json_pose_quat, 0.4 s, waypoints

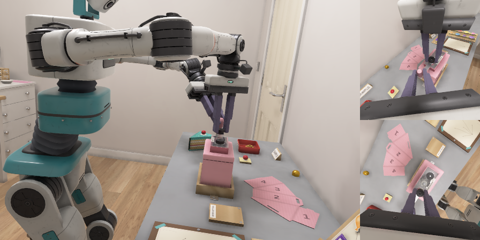R 521 -112 176, 0 0 -100, -98 -22 0, 24. L 533 -37 179, 39 -63 -67, -85 -53 0, 20. Base. Camera 326 -923 396, 7 97 -24, 100 -5 8
{"right": {"position": [0.521, -0.112, 0.176], "rotation": [0.001, 0.781, -0.625, 0.000], "gripper": 0.024}, "left": {"position": [0.533, -0.037, 0.179], "rotation": [0.200, 0.798, -0.443, 0.356], "gripper": 0.020}, "base": [0.000, 0.000, 0.000]}

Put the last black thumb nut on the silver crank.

{"right": {"rotation": [0.001, 0.571, -0.821, -0.001], "gripper": 0.039}, "left": {"position": [0.534, -0.037, 0.178], "gripper": 0.000}}
